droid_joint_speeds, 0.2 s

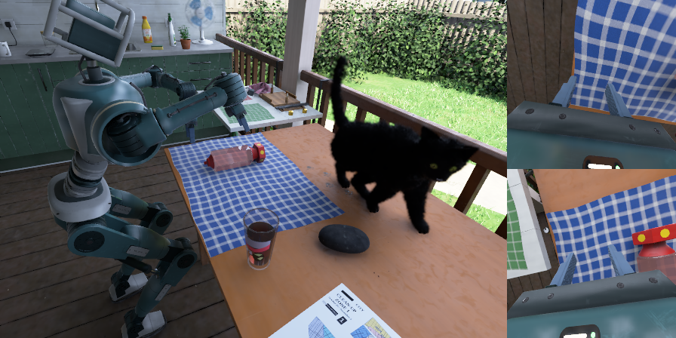R joints 109 10 -110 83 -93 73 85, 557 -21 104, 39 -9 -92, -20 -98 1, 59. L joints 86 34 -86 122 88 -93 78, 347 87 56, 0 0 -100, -18 -98 0, 54. Torso joints 252. Base. Camera -80 -988 615, 49 68 -54, 82 -57 3

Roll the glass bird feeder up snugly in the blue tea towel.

[-0.34, -0.63, -0.01, -1.06, -0.04, -0.09, -0.34, 0.51, -0.07, 0.00, -0.06, 0.00, -0.10, 0.05, -0.01, 0.51, 0.000, 0.000, 0.000, 0.00]
